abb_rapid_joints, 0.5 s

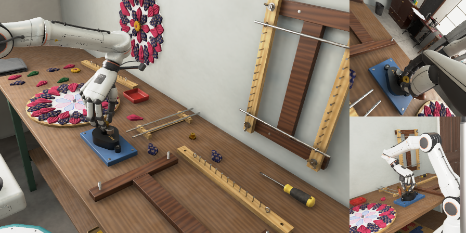R joints 3 20 86 -66 136 104, 507 -96 903, 1 1 -100, -94 -35 -1, 20, tips 23 42 177, 34 82 178, 9 83 178, -14 60 80, -31 59 73. Torso joints 335. Base. Camera 39 -1012 1524, 58 64 -50, 76 -64 5
MoveAbsJ [3.3,20.0,86.5,-65.6,136.5,104.4], vmax, fine, tool0;
g_MoveTo 19.6;
Set_thumb [22.7,41.8,176.6];
Set_index [34.1,82.1,178.0];
Set_middle [9.4,83.3,178.2];
Set_ring [-14.2,59.9,79.7];
Set_little [-30.9,59.1,72.8];
Set_torso [335.4];
Set_base [0.0,0.0,0.0];

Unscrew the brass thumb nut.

MoveAbsJ [4.8,21.3,84.8,-64.1,139.2,108.0], vmax, fine, tool0;
g_MoveTo 24.4;
Set_thumb [22.7,39.3,176.8];
Set_index [34.0,84.1,178.2];
Set_middle [9.1,85.2,178.4];
Set_ring [-14.4,60.4,79.2];
Set_little [-30.3,59.1,72.8];
Set_base [-0.1,0.0,0.0];
